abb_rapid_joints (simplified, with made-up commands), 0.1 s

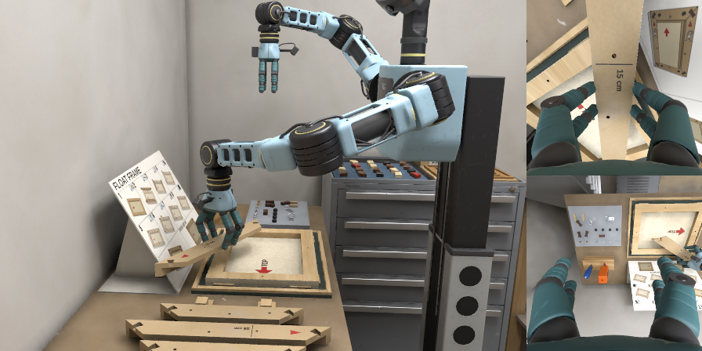R joints -27 134 49 99 -50 95 129, 431 -244 433, 0 0 -100, 0 100 0, 112, tips 19 -66 131, 19 66 131, -19 66 131, -19 -66 131. L joints 68 29 -83 76 -107 82 16, 533 143 72, -1 0 -100, 86 -51 -1, 43, tips 19 29 130, 19 -30 131, -19 -30 131, -19 29 131. Torso joints 805. Base. Camera 365 1299 503, 5 -97 -22, -100 -5 1
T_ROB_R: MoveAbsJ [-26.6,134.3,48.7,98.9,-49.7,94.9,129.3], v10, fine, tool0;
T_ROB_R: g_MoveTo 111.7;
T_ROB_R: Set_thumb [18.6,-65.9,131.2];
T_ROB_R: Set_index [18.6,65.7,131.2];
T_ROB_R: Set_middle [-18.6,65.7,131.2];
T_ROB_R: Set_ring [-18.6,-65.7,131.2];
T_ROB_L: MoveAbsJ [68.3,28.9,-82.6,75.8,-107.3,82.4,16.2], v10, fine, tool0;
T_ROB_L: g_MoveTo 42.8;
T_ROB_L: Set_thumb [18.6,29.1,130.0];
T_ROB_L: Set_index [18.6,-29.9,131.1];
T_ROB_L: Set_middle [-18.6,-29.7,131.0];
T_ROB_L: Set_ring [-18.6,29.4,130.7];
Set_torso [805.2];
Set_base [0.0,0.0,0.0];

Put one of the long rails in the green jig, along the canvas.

T_ROB_R: MoveAbsJ [-26.5,134.3,48.7,98.9,-49.7,94.9,129.2], v10, fine, tool0;
T_ROB_L: MoveAbsJ [68.9,15.0,-81.7,62.1,-109.3,82.6,36.6], v600, fine, tool0;
T_ROB_L: g_MoveTo 27.7;
T_ROB_L: Set_thumb [18.6,-0.9,118.0];
T_ROB_L: Set_index [18.6,16.1,106.1];
T_ROB_L: Set_middle [-18.6,16.3,106.0];
T_ROB_L: Set_ring [-18.6,-15.7,107.7];
Set_base [0.1,0.0,0.0];
